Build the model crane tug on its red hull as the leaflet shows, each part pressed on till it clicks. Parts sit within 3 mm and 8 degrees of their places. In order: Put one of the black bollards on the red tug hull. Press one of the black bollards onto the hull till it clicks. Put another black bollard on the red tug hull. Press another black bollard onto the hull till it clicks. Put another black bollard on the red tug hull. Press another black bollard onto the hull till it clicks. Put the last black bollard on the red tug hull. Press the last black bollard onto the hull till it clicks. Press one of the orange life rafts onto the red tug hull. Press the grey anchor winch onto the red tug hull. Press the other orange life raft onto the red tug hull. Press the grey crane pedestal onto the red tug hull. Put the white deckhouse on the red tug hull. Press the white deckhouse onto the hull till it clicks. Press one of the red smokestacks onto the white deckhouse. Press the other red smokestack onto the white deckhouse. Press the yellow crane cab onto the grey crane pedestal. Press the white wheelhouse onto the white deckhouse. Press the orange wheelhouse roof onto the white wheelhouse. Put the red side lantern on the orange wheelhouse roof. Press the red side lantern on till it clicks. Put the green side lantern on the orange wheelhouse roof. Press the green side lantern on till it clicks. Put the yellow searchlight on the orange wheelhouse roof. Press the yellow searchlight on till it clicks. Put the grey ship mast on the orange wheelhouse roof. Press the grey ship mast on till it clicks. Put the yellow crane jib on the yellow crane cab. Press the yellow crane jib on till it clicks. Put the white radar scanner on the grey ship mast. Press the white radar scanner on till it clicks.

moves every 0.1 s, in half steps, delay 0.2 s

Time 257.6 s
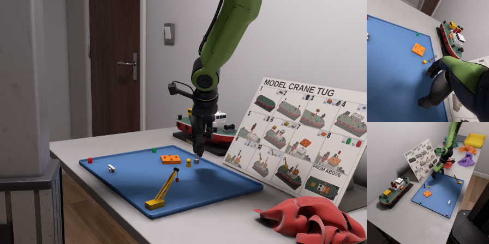C512 R513574509503598482501518598066t515506624i524588626m507588626r490540566e531460458

hold
hold
R499500499
B501500501
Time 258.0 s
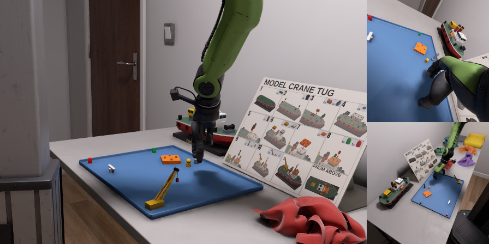C512 R513576507500599483500517599066t515506624i524588626m507588626r490540566e530463454

B509500508
B524500522
B540501537
R496502514 B550502547
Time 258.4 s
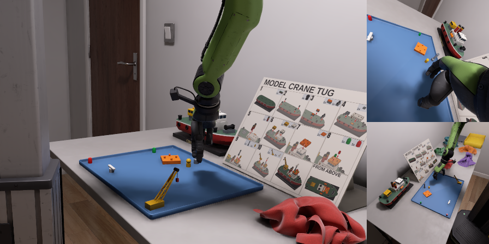C512 R512575508500599484500516599066t515506624i524588626m507588626r490540566e530463456

R495500512499498498500 B551502549
B544502542
B531501529
R504498488 B514500512
